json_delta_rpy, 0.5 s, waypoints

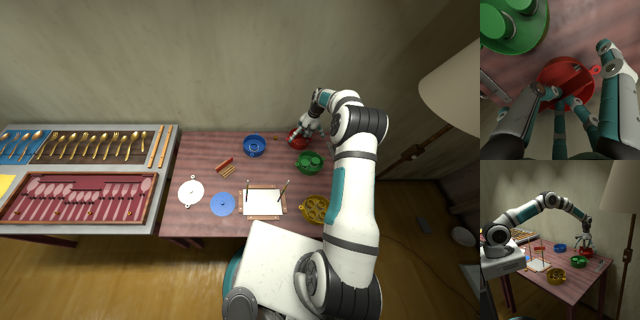R 747 86 88, 1 2 -100, 87 50 2, 3, tips 0 -8 143, 89 -29 145, 6 8 146, -7 8 145, -100 -32 140. Base. Camera 10 210 847, 51 17 -84, 32 -95 0

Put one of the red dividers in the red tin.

{"arm": {"position": {"x": -0.5, "y": 0.6, "z": -8.4}, "rotation": {"roll": -0.4, "pitch": -0.6, "yaw": 0.0}, "grip": 0.00, "thumb": {"thumb_x": 0.0, "thumb_y": 1.5, "thumb_z": -0.8}, "index": {"index_x": 0.0, "index_y": -0.1, "index_z": -0.1}, "middle": {"middle_x": -4.1, "middle_y": -4.3, "middle_z": -3.3}, "ring": {"ring_x": 4.3, "ring_y": -4.2, "ring_z": -3.2}, "little": {"little_x": 0.2, "little_y": 0.1, "little_z": 0.4}}, "base": {"forward": 0.2, "left": -0.3, "turn_left": 0.0}}
